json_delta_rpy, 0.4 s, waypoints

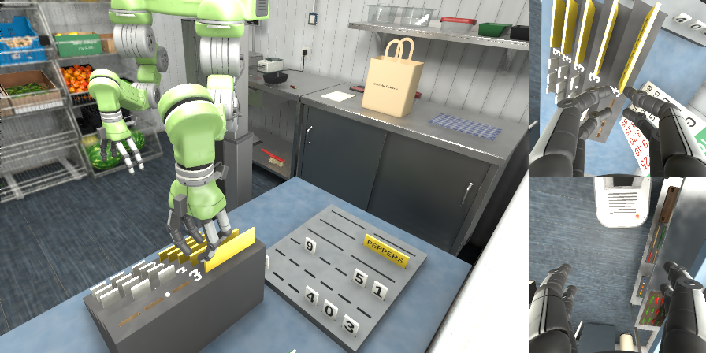R 314 -48 162, 0 0 -100, 0 100 0, 126, tips 18 -74 147, 18 74 147, -18 74 147, -18 -74 147. L 517 513 260, 2 0 -100, -13 99 0, 15, tips 18 15 146, 18 -16 146, -18 -16 147, -18 16 146. Base. Camera 814 840 678, -72 -46 -52, -56 83 4

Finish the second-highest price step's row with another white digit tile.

{"right": {"position": {"x": 0.1, "y": -0.2, "z": -0.1}}, "left": {"position": {"x": -113.3, "y": 91.3, "z": -18.4}, "rotation": {"roll": 0.2, "pitch": 0.5, "yaw": 25.5}, "thumb": {"thumb_x": 0.0, "thumb_y": -0.7, "thumb_z": 0.0}, "index": {"index_x": 0.0, "index_y": 0.3, "index_z": 0.0}, "middle": {"middle_x": 0.0, "middle_y": -0.1, "middle_z": 0.0}, "ring": {"ring_x": 0.0, "ring_y": 0.1, "ring_z": 0.0}}}
